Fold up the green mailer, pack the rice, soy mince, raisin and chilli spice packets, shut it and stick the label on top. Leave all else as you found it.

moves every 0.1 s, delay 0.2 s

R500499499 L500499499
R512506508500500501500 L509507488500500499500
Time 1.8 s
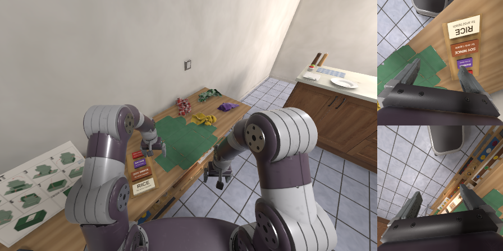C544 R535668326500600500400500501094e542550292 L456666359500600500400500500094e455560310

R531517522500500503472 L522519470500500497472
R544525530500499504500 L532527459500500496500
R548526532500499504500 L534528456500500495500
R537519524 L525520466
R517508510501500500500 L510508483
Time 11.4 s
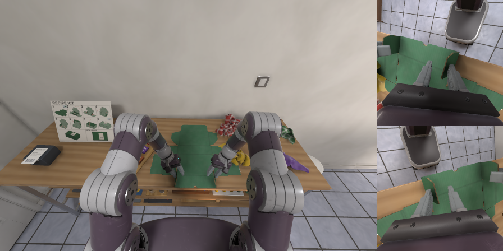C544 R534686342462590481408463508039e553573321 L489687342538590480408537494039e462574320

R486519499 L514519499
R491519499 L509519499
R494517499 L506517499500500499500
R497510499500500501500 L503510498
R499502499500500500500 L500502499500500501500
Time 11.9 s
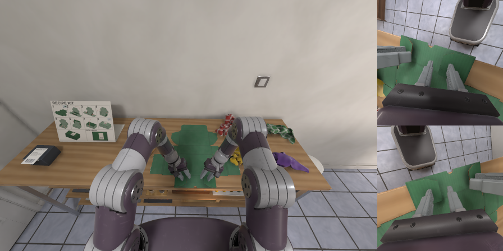C544 R524696342458589481409459510036e549581325 L499697342541589480409541492036e468582323

R508484500500499494500 L491484499500502506500
R519463502502497488500 L481463501502503511503
R529455508507497486500 L470455509507502514500
R536463516510497486507 L463463517510502515505
R540483528510498487500 L460484529510502514500
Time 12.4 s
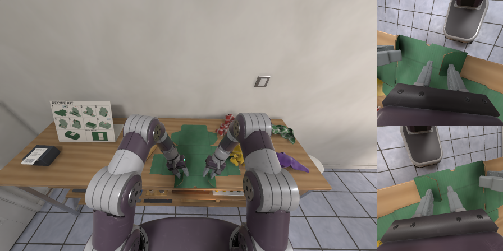C544 R529687342469594483405470507036e548575321 L493688342531593482405531495038e468576319

R540504538509499487477 L461504539509501512475
R534519539507499489500 L467518539507501511500
R526526532505500491465 L474526532506501509475
R515531519504500493500 L484531520504500507500
R506531509503500495500 L493531509503500505500
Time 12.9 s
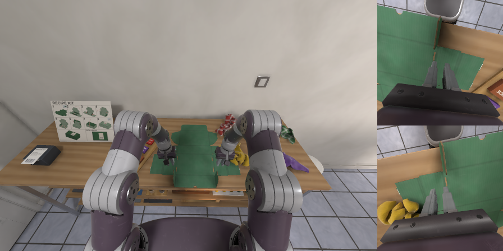C544 R549686359490599498400490501003e552571320 L474687359510599497400510501003e463572319

R502519502501500497500 L498520502
R501506500
hold
L499499499500500501500
hold
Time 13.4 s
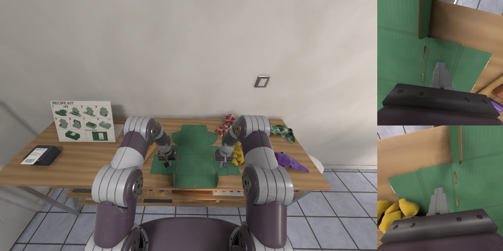C544 R552697363496600499400496501000e552581326 L472697364504600500400504501000e464582326

hold
hold
L500499499
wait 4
R499499499 L499499499
hold
hold
hold
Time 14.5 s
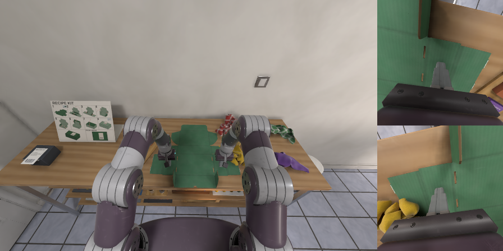C544 R551697364496600500400496501000e552581326 L471697364503600500400503501000e464582326

R500506500 L500506500
R501512501 L500513500
R501512501 L500512501
R500508499 L499508499
R496503492 L495503492
R493502486 L491502484
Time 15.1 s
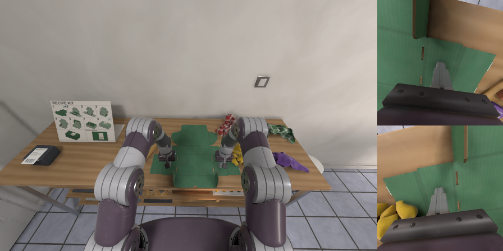C544 R552701364496600499400496501000e552584328 L471701364503600499400503501000e464585327

R490502482 L488502480500501500500
R490502481500501500500 L487502479
R490502481 L488502480499501500500
R490502481 L488502480499501500500
R490502481499501500500 L488502480
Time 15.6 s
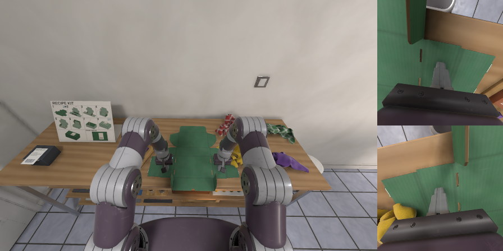C544 R549701360497600501400497501000e550582327 L468702359503600501400503502000e461583326

R490501480 L488502481499501500500
R490501481499501501500 L492502487
R491501483 L496500495
R494501489 L499487505
R497499496 L501474515500500500510
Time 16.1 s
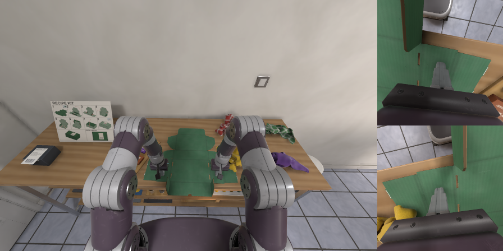C544 R544701351497600501400497503000e546580324 L462702350504600500400504503000e458580324

R499486505 L502474527500500499509
R500473515500500500510 L503484536500500498530
R501475527500500501509 L502491540500500498500
R501485537500500502527 L501495541500500498540
R501492541 L498504539500500499524
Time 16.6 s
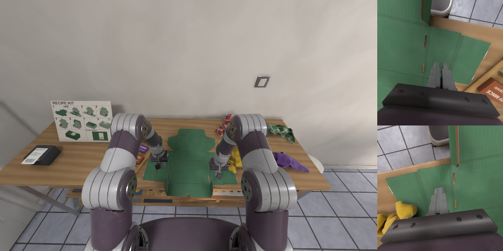C544 R542696351496600500400496503009e546575322 L463693361505600500400505504019e458577323

R502496541500500501540 L495512535501500500506
R506504538500500501530 L496510520501500500500
R508511533
R506509519 L500499499
hold
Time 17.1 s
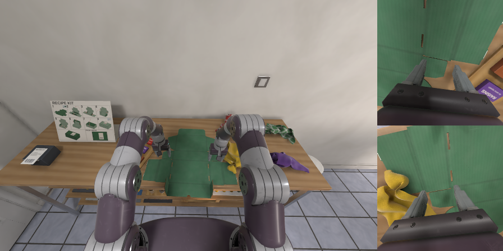C544 R544692372494600499400494503066e548582327 L462695379507600499400507504066e456588330

R500499500
hold
hold
hold
hold
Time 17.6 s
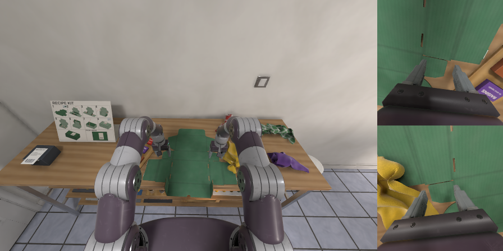C544 R545694377493600500400493503066e549586330 L462695379507600500400507504066e456588331

hold
R502509503 L504506504
R503519506500501500500 L508513508
R502520505 L506514507
R500514502 L503511503
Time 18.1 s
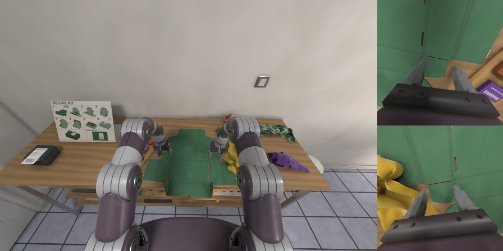C544 R545696378493600500400493503066e549588331 L462696380507600500400507504066e457590332

R495506499501498500500 L500509499
R491505497501496501500 L501508499501501500500
R493502497 L505504499500502500500
R497500498 L509503499500504499500
R498499499502500502500 L509501499
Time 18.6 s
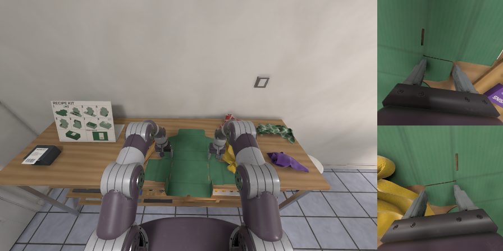C544 R544701380495600501400495501066e548593334 L464702383506600500400506505066e458596334

R499498499506500501500 L507499499
R499497499508499501500 L507497499503501498500
R498496499508499501500 L505496498507501498500
R496496498508500501500 L504496498508501497500
R495495498509500501500 L503496498508501497500
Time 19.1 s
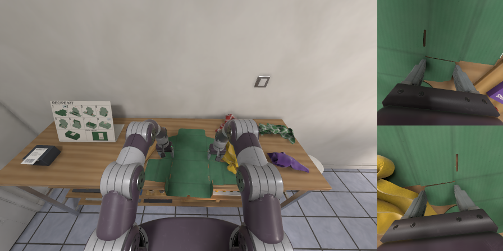C544 R544701379495599509400494500068e548590331 L466702382505600503400505507068e459594332

R495495499509500501500 L503496498508500498500
R496496500508501501500e499493499 L504496499509500498500e501496496
R497495501504505503500 L505497499508500498500
R497494502501509505500 L504496499507499498500
R496491502500507506500 L503495500504494497500
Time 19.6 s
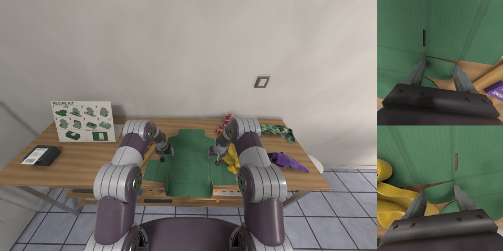C544 R544700379495597524400494503067e548586329 L466701382507598518400506508067e459590329

R495487501500503505500 L502493501501491495500
R493485500500501505500 L503491501500493495500
R491484499500500506500 L505488500499496495500
R489483499500498509500 L507485500499499495500
R486482498500496512500 L509484499500501494500
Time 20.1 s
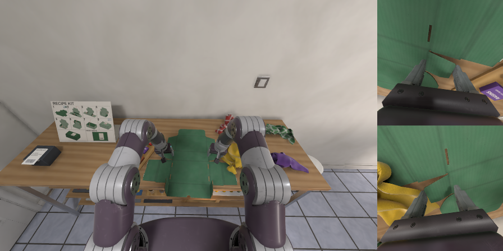C544 R543694380489596525402486511067e549582327 L466698383510597524401511497067e458587327

R479484498501493514500 L511483498500502491500
R474487498501490514492 L513481497499503488500
R471494499501491511500 L519483496500507486500
R470501500500494507480 L525487496501510486492
R472508500499496505500 L528494496500509489500
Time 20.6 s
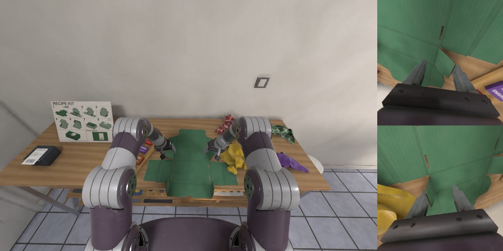C544 R532686380467591523406466499058e551580323 L472689382525594522403526501066e456582324

R475513500500498504497 L530501498498506493473
R481516500 L528509498498504496500
R487518499500500502500 L524513498500502497470
R491518499 L519516498
R494517499 L514518498500500498500
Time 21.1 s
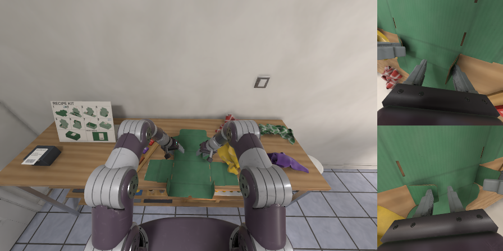C544 R519693380459589521409460495036e546586326 L487689381541590517409539512048e459585325

R497511498 L509519498
R500505498500500499500 L505518499
R508487497499501494500 L502512500
R519466496498503489503e499485495 L499501500500499501500e501496505
R529455492496502487500 L490481499500498507500
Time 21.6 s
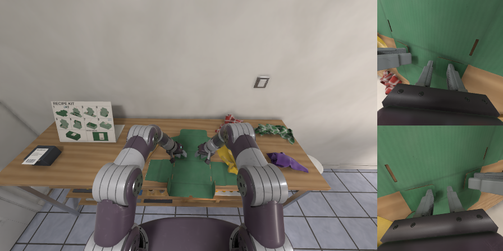C544 R517697381459589521409460495035e544591328 L493698381543589517410541513035e462594328

R535459482494500486511 L479460497500498513503
R535473467493494487500 L468453492498498514500
R533489456493488487509 L460460485494498513514
R530504452493484489500 L454476476493498512500
R528514454494482490507 L450492469493499510506
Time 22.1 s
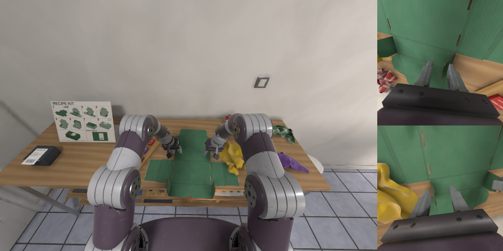C544 R534680370482598512402482493058e546573318 L482683378527595516404526509049e462579324

R525527461496481493500 L450500465494499508500
R520535469497481496500 L451504463494499508506
R512524482498488498500 L452511464494500507500
L454518468495500506504
R501500498 L460531475496500504500
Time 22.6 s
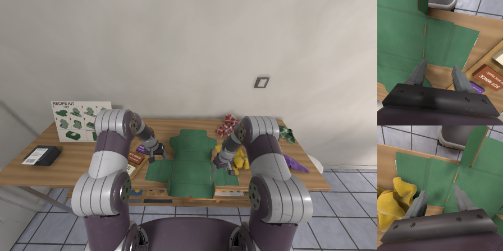C544 R547692350492600500407493463065e550573316 L457681362512599505401512505062e453569318

L468539484497500503500
L481527491
L493509496
hold
hold
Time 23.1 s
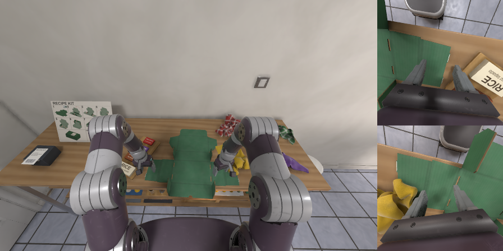C544 R548693350493600500408494462065e551575317 L441696353508600500400508505066e443577321

hold
hold
hold
R503510494501495500500
R507519489501492500500
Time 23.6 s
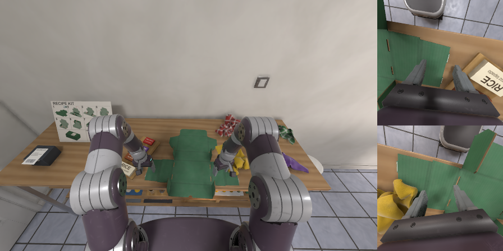C544 R548693350493600500408494462065e551575317 L441696353507600500400507504066e443577321

R510519493500494500500
R511513500500497500500
R513507504
R515502507
R516499507
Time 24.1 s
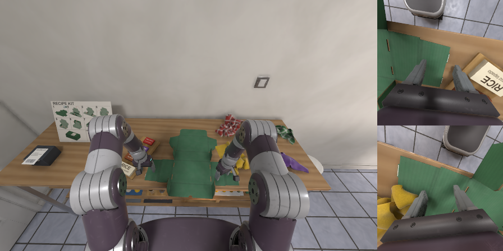C544 R552701348493600500412494454065e553580319 L441696353507600500400507504066e443577321

R517499508
R517499507
R517499507
R517499508
R516500508
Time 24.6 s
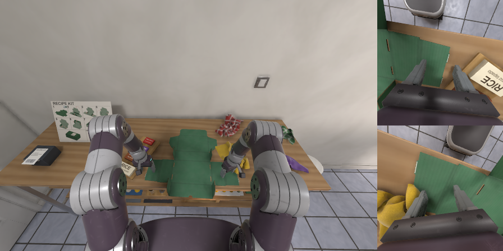C544 R561701352493600500412494454065e559582321 L441696353507600500400507504066e443577321

R516500508
R515498507500501500500
R506490500500506500500
R497482492500512500500
R496485485499520500500
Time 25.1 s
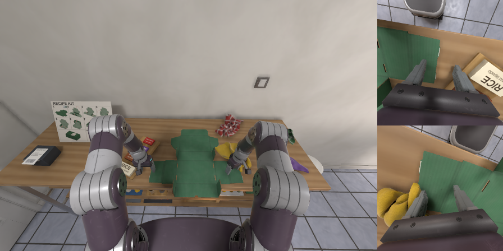C544 R569701357493600500411493454064e564584322 L441696353507600500400507504066e443577321

R500493481498525500500
R503497480498528500500
R504498482498526500500
R502499488499516500500
hold
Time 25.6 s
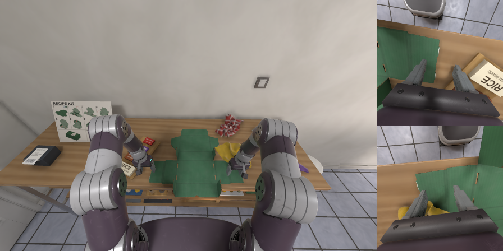C544 R569696348493600501400493496065e565577317 L441696353507600500400507504066e443577321

hold
hold
hold
hold
hold
R519488508500498500500 L523502511500498502500
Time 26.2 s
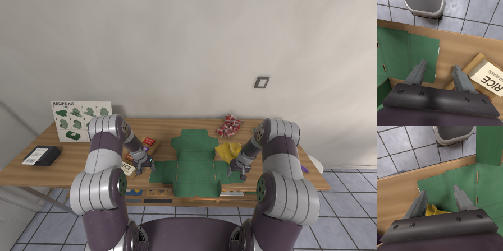C544 R569696346493600501400493505065e565576316 L441696353507600500400507504066e443577321

R537478519500497500460 L545506522500497504500
R541483531500497500460 L548511523500497505500
R535493538500498500460 L538513519500498504500
R523506534500499499465 L520513511
R512516525500500498500 L505511504
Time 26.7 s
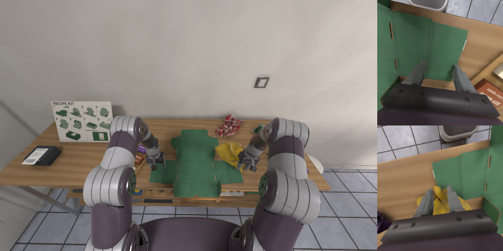C544 R582689357492600500400492502025e570576316 L456699361500600499400500501066e453581326

R504522513 L499506499
R500523505501500498500
R499520501
R499513500
R499506498
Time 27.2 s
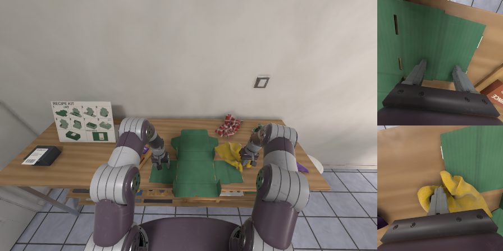C544 R588699367494600500400494501000e574589324 L460703363500600500400500501066e458586328

R499502499 L498502498
R500501501 L494502497
R500500502 L489502496
R500500503 L487502496
R500500503 L487502496500500500500
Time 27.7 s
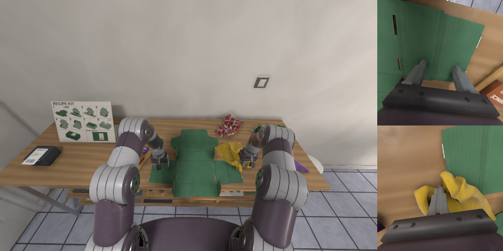C544 R588701367494600500400494501000e574592325 L459703363500600500400500501065e457585328

R500500503 L486502496500501500500
R500500503 L486502495
R500500503 L487502496
R500500503 L488502496
R499499502 L492502497
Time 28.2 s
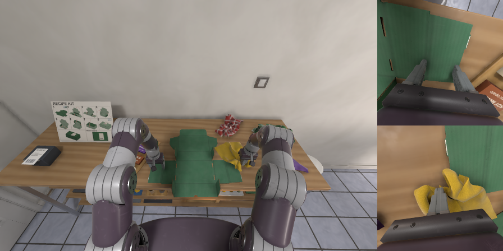C544 R588702369494600500400494501000e575593326 L453703362500600500400500502065e453585327

R499497500 L495500497
R499483499 L489489491500500497500
R497469497 L482478483500500495500
R484467487 L477480476500500495500
R471475476500500500513 L476490474
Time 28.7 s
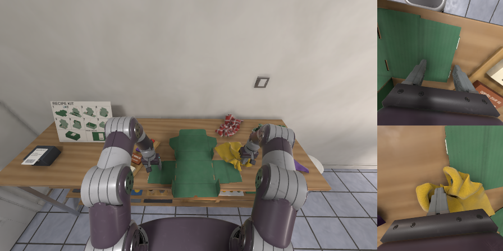C544 R588697369495600500400494501000e574591324 L447700358503600500400503502066e449583325

R460486469500500501500 L484496483499500498500
R456497465499500502540
R463513465499500502540
R474524468499501501524
R486518479
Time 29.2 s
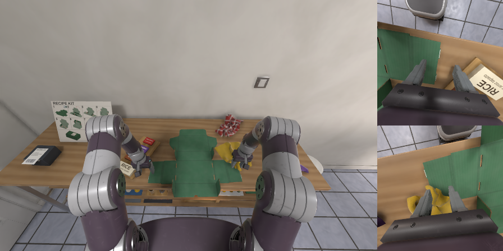C544 R571689356494600501400494501053e566576318 L440696350508600500400508502066e442576320

hold
hold
hold
hold
hold
hold
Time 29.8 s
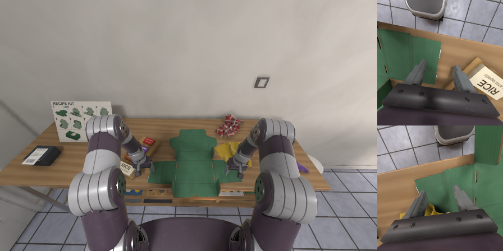C544 R566696349493600500400493502066e563577317 L440696350507600499400507502066e442576320

R509485517500499498500
R520472536500499496504
R527477546500499496500
R528489545500500496500
R519496529500500497500
hold
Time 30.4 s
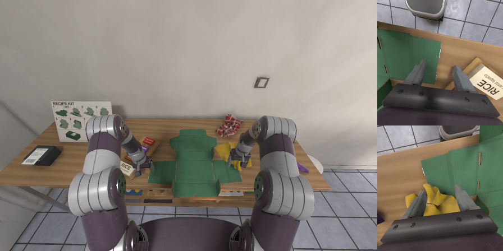C544 R573688362497600500400497501070e564577319 L440696350507600499400507502066e442576320

R501498500501500499500
hold
hold
R500500499
hold
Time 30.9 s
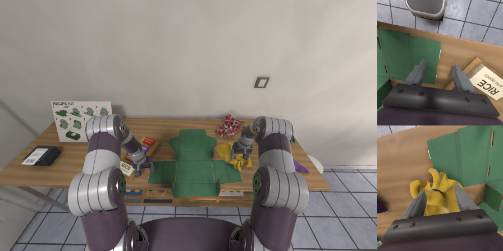C544 R578686369500600500400500501070e566580322 L440696350507600499400507502066e442576320

hold
hold
R497511491 L504509499500498507500
R495523485500500500496 L508517499500496513500
R496524489 L508516500501498509500
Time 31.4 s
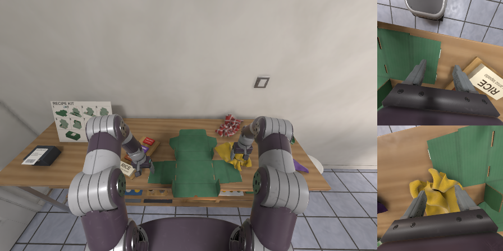C544 R578687369500600500400500501070e566580322 L440696350507600499400507502066e442576320

R499520495 L504511500
R499517497
R499515498 L499502498500500500500
R499509498
R500503499501500500496
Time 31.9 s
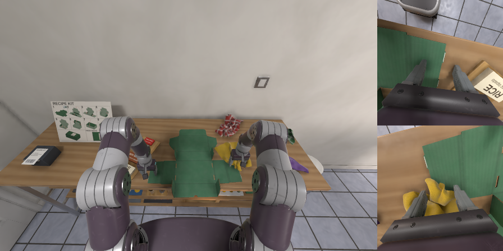C544 R576698365500600500400500501066e566586324 L442702351495600500400495498066e447581324

hold
R499499499500500500496
hold
R499499499500500500496
hold
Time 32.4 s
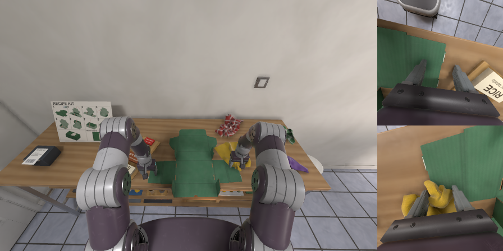C544 R576701365500600500400500501058e566588325 L442702351496600500400496498066e447581324

R500500499500500500496
hold
R499499499500500501496
hold
R499500499500500500496
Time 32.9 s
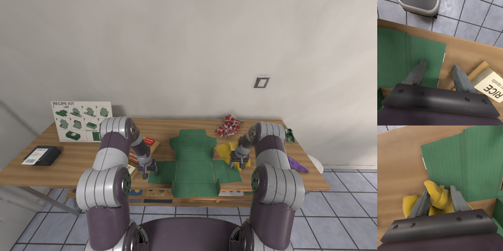C544 R577701365500600500400500501050e566588325 L442702351496600500400496498066e447581324

hold
R499500499500500500496
hold
R499500499499500500496
hold
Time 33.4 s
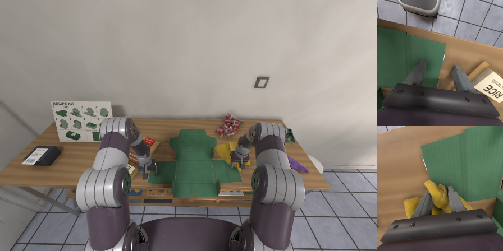C544 R577701365500600501400500501039e566588325 L442702351496600500400496498066e447581324

R498500499500499501496 L499502499500500501500
hold
R498501499500500500496
hold
R498501499499500501496
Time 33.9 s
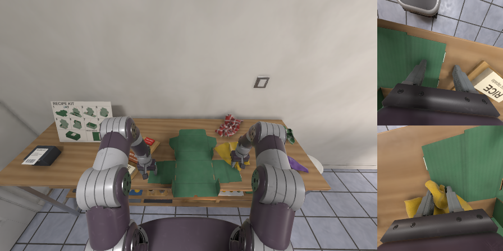C544 R577701365500600500400500501032e566588325 L442702351495600500400495498065e447581324

hold
R498501499500500501496
hold
R498501498500500500496
hold
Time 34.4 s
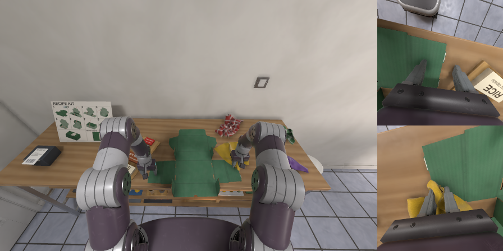C544 R577701365500600500400500501023e566588325 L442702351496600500400496498065e447581324

R498502498499499501496
hold
R498502498499500501496
hold
R499501499500500500496
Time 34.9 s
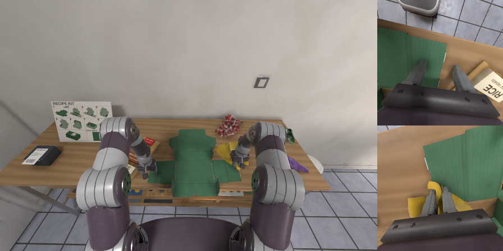C544 R577701365500600501400500501017e566588325 L442702351495600500400495498065e447581324

hold
R498501498499500501497
hold
R498502498500500501497
R498502498500500500500
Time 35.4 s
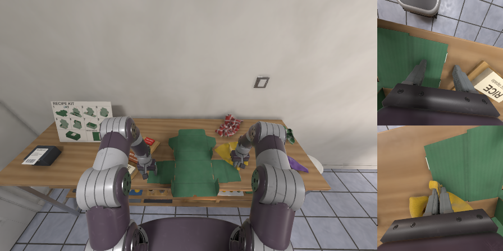C544 R577700365501600501400501501007e566588325 L442702351496600500400496498066e447581324

R498500498
R500493500
R502486503
R506483508
R509486512
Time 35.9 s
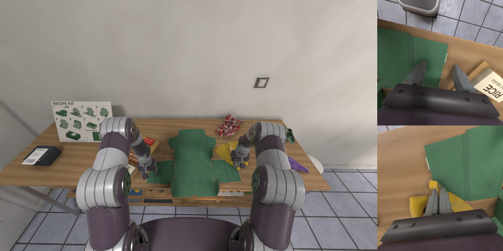C544 R577700365500600500400500501006e566587325 L442702351496600500400496498065e447581324

R512493515
R515497518
R516499518
R514501516 L499502498
R510506511
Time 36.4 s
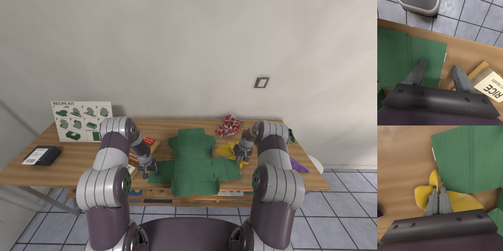C544 R582694372500600500400500501006e568587326 L442702351496600500400496498066e447581324

R507509506 L500500498
R503506502 L502493498500500498500
R500501500500500500538 L506485498500500495500
L511483499500500493500
R500496498 L515487499500500492500
